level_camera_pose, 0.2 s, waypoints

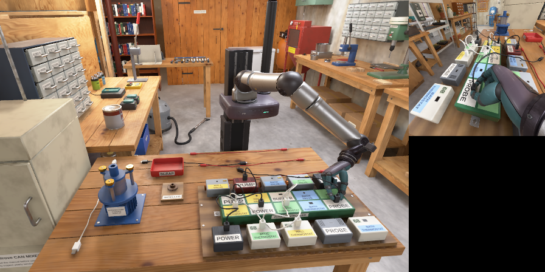R 472 597 682, -5 76 -65, -100 -8 -2, 4, tips 16 36 124, 15 65 126, 7 45 62, -10 43 56, -22 42 51. Base. Camera 670, -1 45 89, 100 1 0
R618649421495576435400492498004t500500500i500500500m500500500r500500500l500500500 B500500500

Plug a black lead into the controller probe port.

R618649421495576435400492498009t500495500i500504500m500500501r500500501
